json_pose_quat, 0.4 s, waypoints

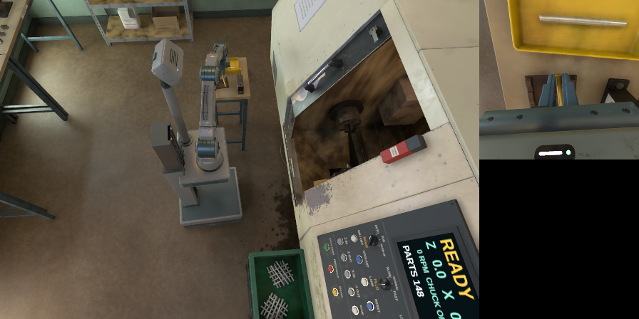R 201 642 49, 1 0 -100, 99 12 1, 9. Base. Camera 128 -704 1545, 7 41 -91, 99 -13 1
{"arm": {"position": [0.201, 0.642, 0.049], "rotation": [0.005, 0.664, 0.748, 0.005], "gripper": 0.009}, "base": [0.000, 0.000, 0.000]}

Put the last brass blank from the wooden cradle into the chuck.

{"arm": {"position": [0.227, 0.574, 0.091], "rotation": [-0.004, 0.567, 0.824, -0.001], "gripper": 0.000}}
